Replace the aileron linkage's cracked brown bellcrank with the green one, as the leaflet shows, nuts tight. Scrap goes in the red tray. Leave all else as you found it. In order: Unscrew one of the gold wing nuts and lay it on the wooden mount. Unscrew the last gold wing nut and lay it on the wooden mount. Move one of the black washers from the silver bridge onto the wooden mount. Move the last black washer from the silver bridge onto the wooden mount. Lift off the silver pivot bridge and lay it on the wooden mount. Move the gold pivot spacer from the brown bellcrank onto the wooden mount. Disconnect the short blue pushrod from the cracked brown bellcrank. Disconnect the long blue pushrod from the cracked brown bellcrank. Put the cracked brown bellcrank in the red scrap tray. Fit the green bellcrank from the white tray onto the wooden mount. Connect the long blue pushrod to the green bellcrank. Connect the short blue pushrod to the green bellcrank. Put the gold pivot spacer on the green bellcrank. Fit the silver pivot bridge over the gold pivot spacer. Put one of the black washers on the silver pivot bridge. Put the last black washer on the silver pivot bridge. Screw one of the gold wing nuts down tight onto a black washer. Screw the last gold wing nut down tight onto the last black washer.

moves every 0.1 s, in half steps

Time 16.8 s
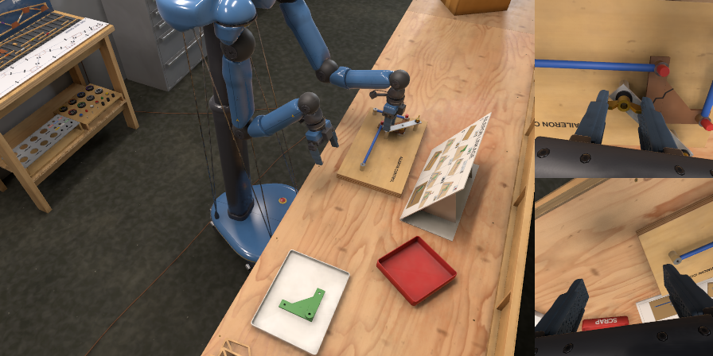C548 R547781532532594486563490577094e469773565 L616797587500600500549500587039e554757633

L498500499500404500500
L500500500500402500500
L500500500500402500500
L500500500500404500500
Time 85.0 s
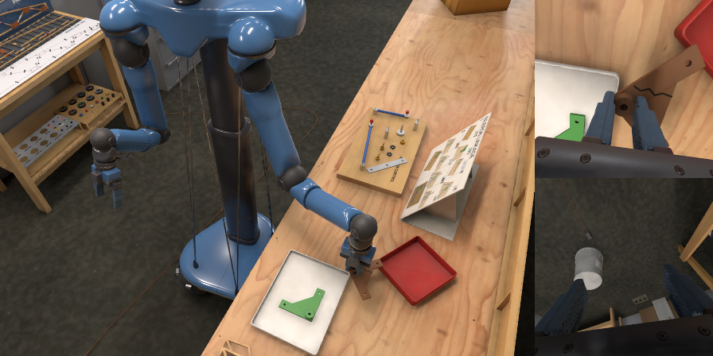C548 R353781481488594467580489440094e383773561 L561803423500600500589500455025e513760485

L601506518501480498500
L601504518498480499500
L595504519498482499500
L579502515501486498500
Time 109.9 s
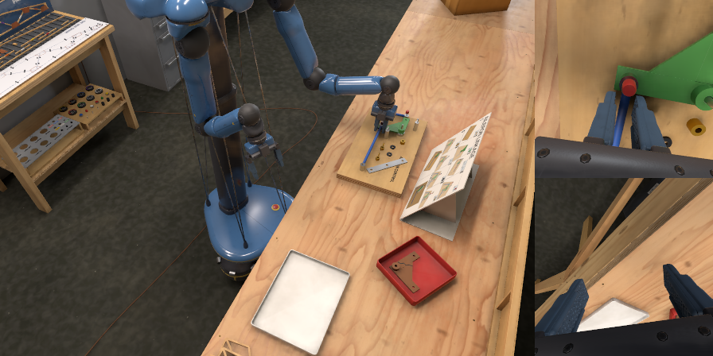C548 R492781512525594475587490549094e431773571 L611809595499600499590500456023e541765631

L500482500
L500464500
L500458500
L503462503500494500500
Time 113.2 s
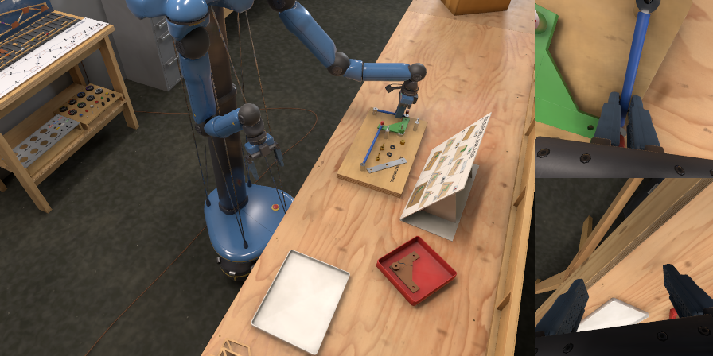C548 R492781512525594475587490549094e431773571 L636812622487599503521500598010e565751636

hold
hold
hold
L502492501497500489500
L503482499496500480500
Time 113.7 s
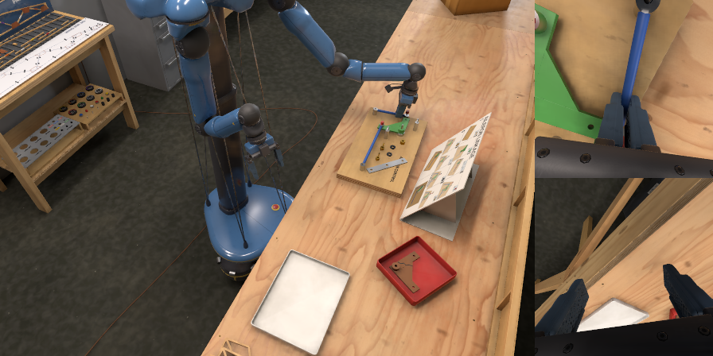C548 R492781512525594475587490549094e431773571 L636811622490600502521500598009e564753637

L502474501496500480500
L500472500497502484500
L497476495497506491500
L496484486499514496500
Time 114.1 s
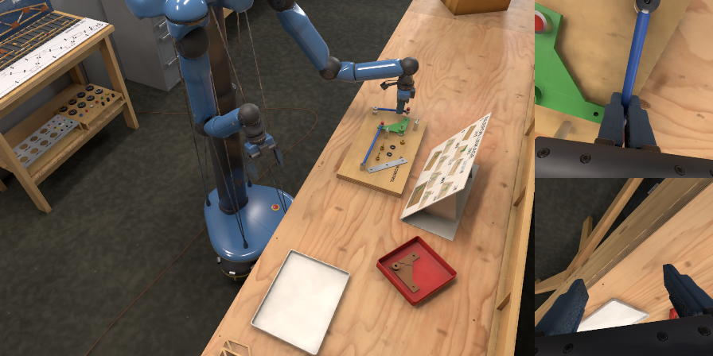C548 R492781512525594475587490549094e431773571 L637805621503600499523500597009e557758638

L494492479501522498500
L493496477500528500500
L492500479500524500500
L492502485500518500500
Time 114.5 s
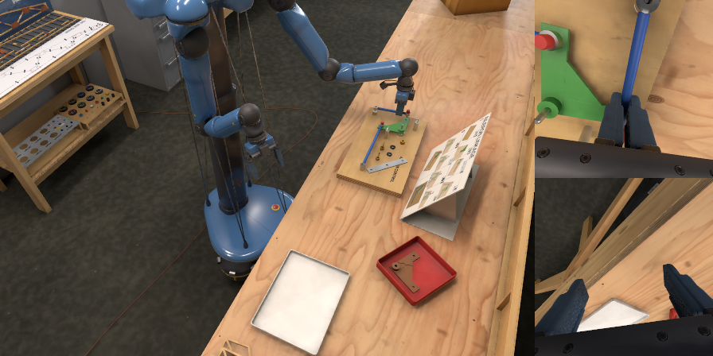C548 R492781512525594475587490549094e431773571 L635805617504600499540500592009e556758636

L496502492
hold
hold
hold
hold
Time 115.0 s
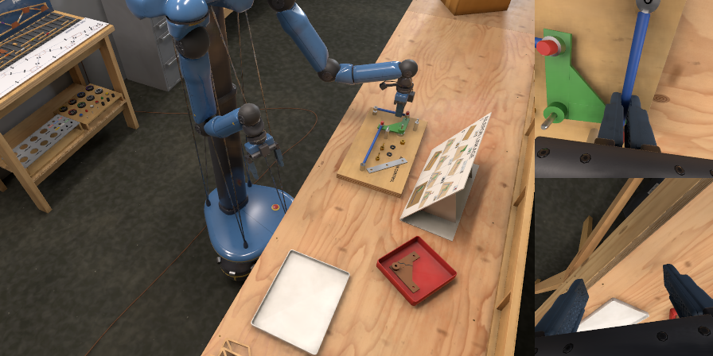C548 R492781512525594475587490549094e431773571 L635805616504600499544500590009e556758636

L500504500499500502500
L500512500501500504500
L500516500503500505500
L500516500503500505500
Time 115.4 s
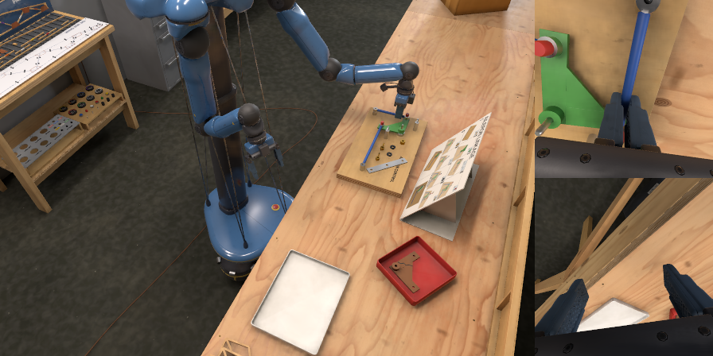C548 R492781512525594475587490549094e431773571 L635807616501600499544500590009e557757635

L500510500503500503500
L500504500501500503516
L500502500
hold
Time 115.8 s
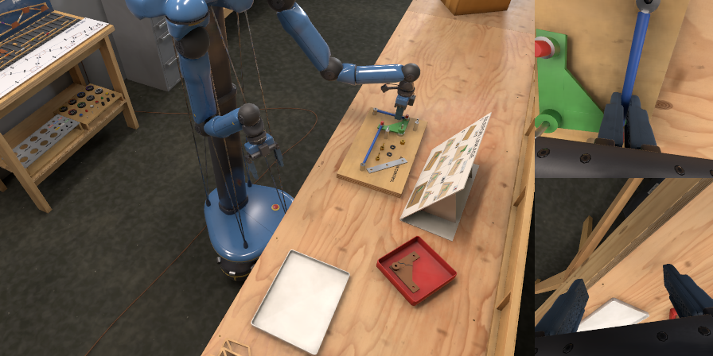C548 R492781512525594475587490549094e431773571 L635809616498600501544500590012e558756635

L500500500
hold
hold
hold
hold
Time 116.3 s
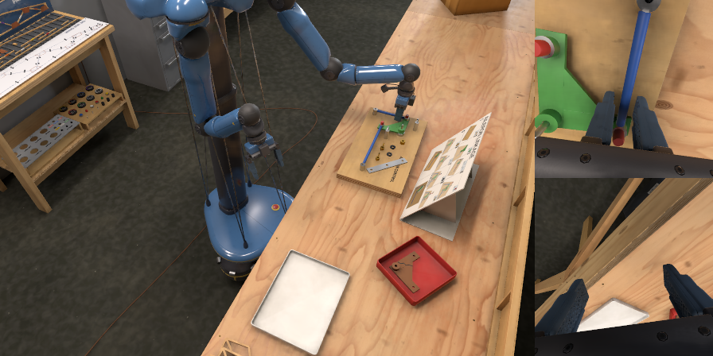C548 R492781512525594475587490549094e431773571 L635809616499600500544500590025e558756635

L498480499
L499460496500500500510
L498450468
L496450436
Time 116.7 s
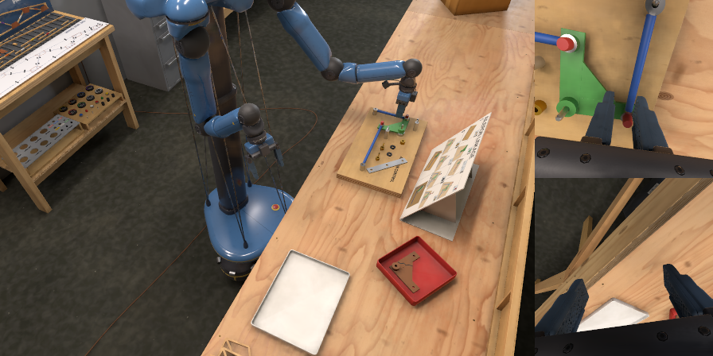C548 R492781512525594475587490549094e431773571 L634800611499600500544500590025e559756633

L495462412501502498500
L493478399501504498500
L493492394500504500500
L495502399498504499500
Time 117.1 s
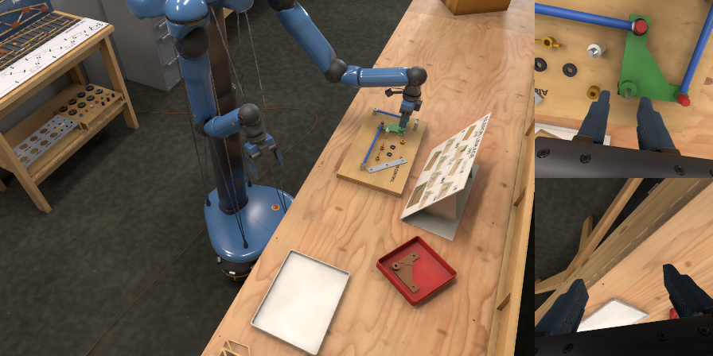C548 R492781512525594475587490549094e431773571 L633797588500600501546499589035e561751623

L496526423498500499500
L496548448498494499500
L498548474
L499534496
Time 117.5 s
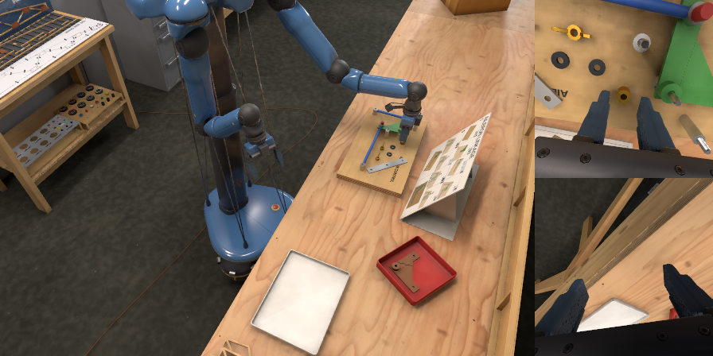C548 R492781512525594475587490549094e431773571 L632805578500600500544500590035e562748617

L499516502
hold
hold
L500520500
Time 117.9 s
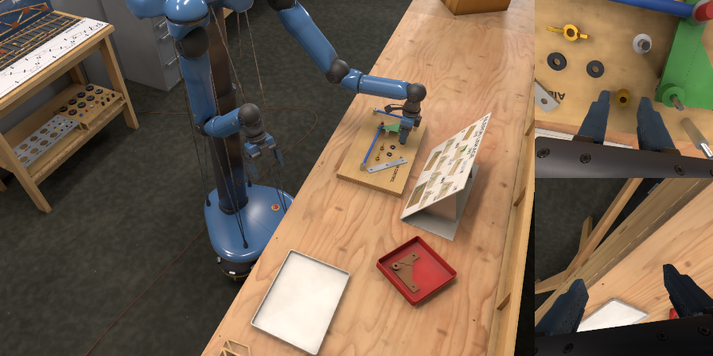C548 R492781512525594475587490549094e431773571 L632807578500600500544500590035e562748617

L501536498
L501526498
L500510500
hold
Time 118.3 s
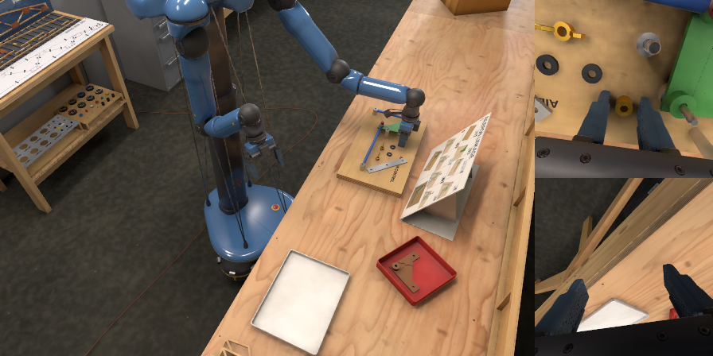C548 R492781512525594475587490549094e431773571 L632812578500600500544500590035e562748617

hold
L500498500500500500464
hold
hold
hold
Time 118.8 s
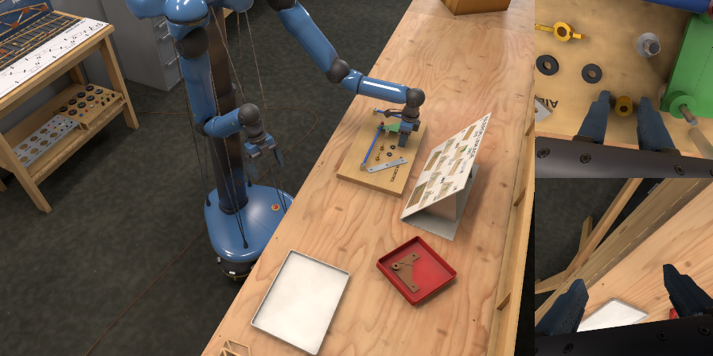C548 R492781512525594475587490549094e431773571 L632812578500600500544500590035e563748617

hold
hold
hold
hold
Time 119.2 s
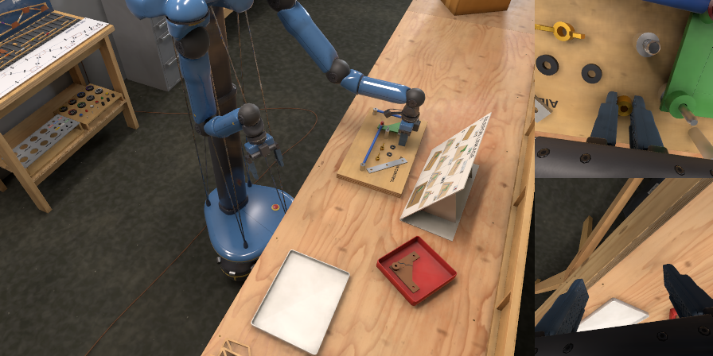C548 R492781512525594475587490549094e431773571 L632812578500600500544500590019e563748617

hold
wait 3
L500494500
L499484502
L499456508500502500500
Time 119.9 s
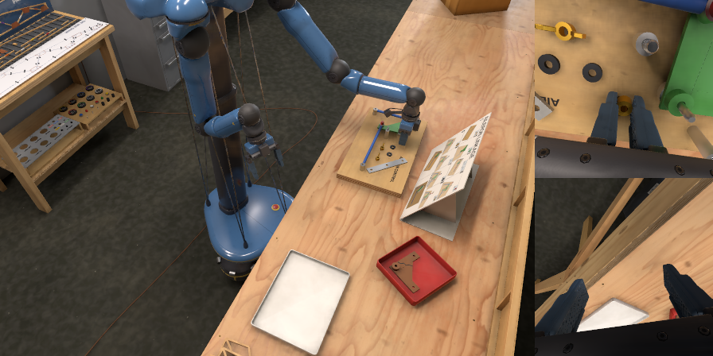C548 R492781512525594475587490549094e431773571 L632811578500600500544500590019e562748617

L501432517500504500500
L502432539500500500500
L502448559
L502478559
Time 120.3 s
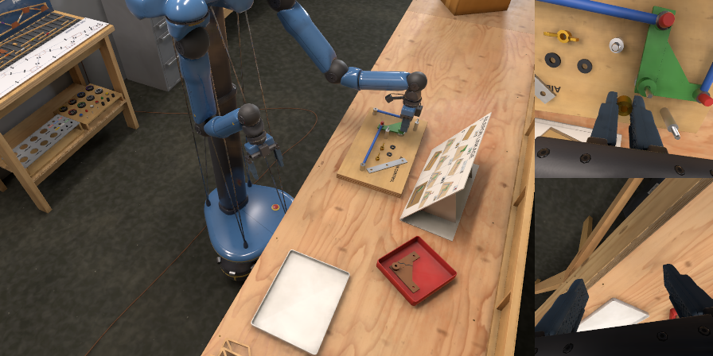C548 R492781512525594475587489549094e431773571 L633797586501600499545500589019e561750621

L501506547
L502510526502498501500
hold
hold
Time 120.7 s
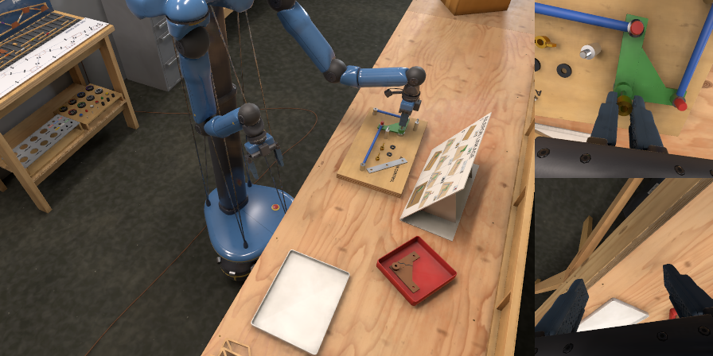C548 R492781512525594475587490549094e431773571 L633798593500600500544500590019e561752624

L498500499
hold
hold
hold
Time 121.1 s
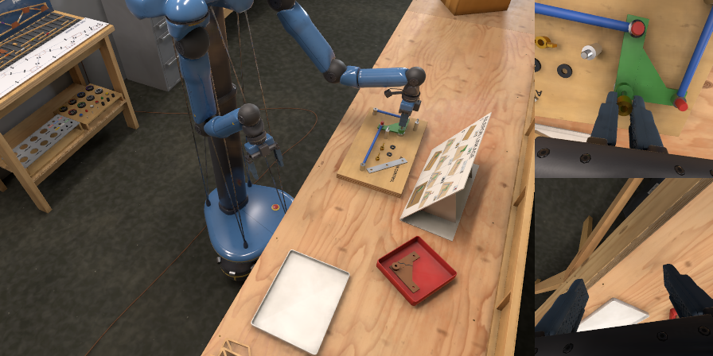C548 R492781512525594475587490549094e431773571 L633798593500600500544500590019e561752624

L499500502
hold
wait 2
L500500500
hold
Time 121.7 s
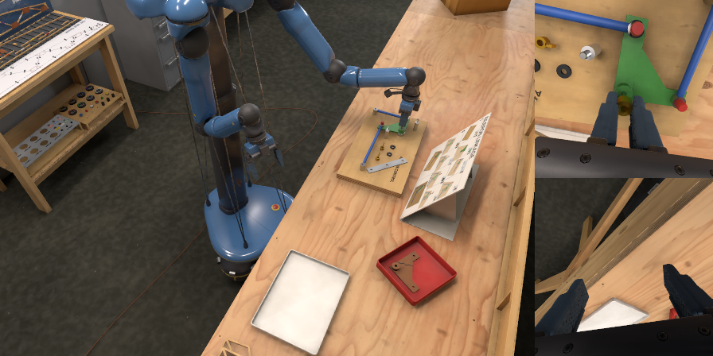C548 R492781512525594475587490549094e431773571 L633798593500600500544500590019e561752624

L500504500
L500508500
L500510500
L500510500
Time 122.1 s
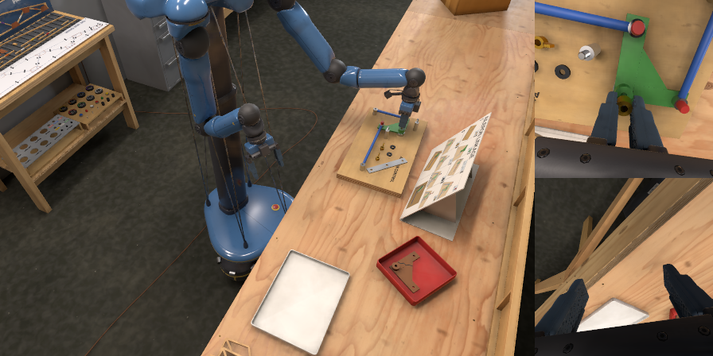C548 R492781512525594475587490549094e431773571 L633799593500600500544500590019e561752625

L500510500
L500510500
L497510501
L497510501
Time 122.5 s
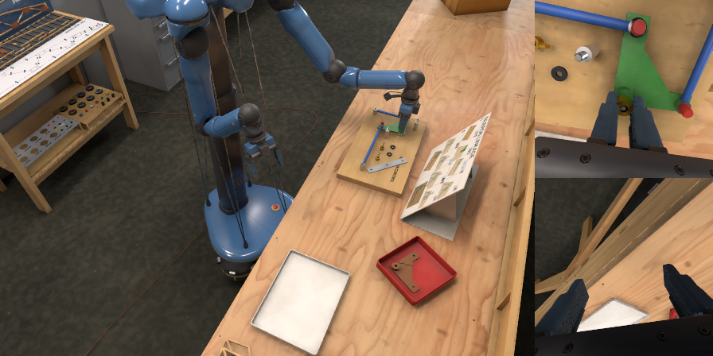C548 R492781512525594475587490549094e431773571 L633802593500600500544500590019e560752625

L500510500
L500510500
L500506500
hold
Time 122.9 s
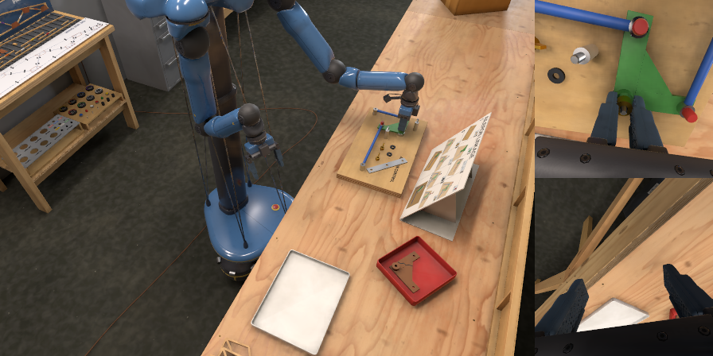C548 R492781512525594475587490549094e431773571 L633804593500600500544500590019e560753625

hold
L499502502500500500513
hold
hold
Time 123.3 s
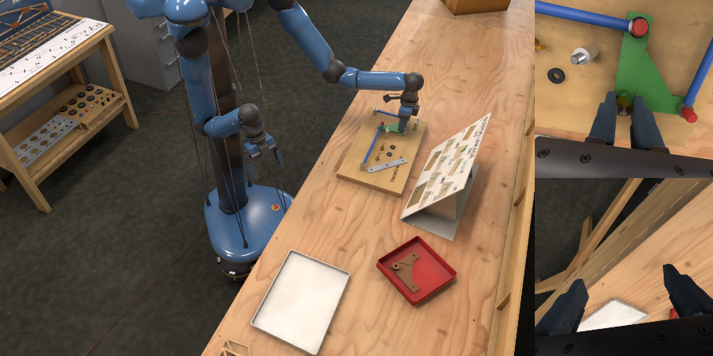C548 R492781512525594475587490549094e431773571 L633804593500600500544500590021e560753625

hold
hold
L500484500
L501464498500500500510
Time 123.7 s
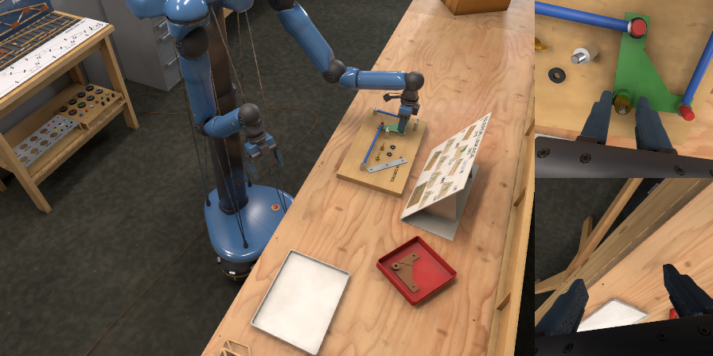C548 R492781512525594475587490549094e431773571 L633802593500600500544500590039e560753625

L489458477500490500500
L472468444500472500500
L461488420500462500500
L457510408500462500500
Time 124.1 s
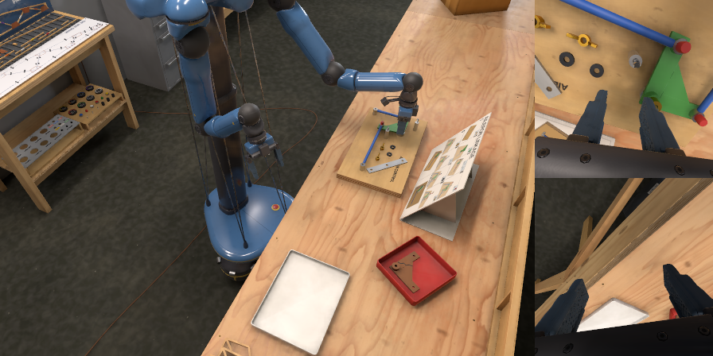C548 R492781512525594475587490549094e431773571 L627797580500600500524500597042e558752620

L453524405499464502500
L453528405499462502500
L455528405498462499500
L455526407498462499500
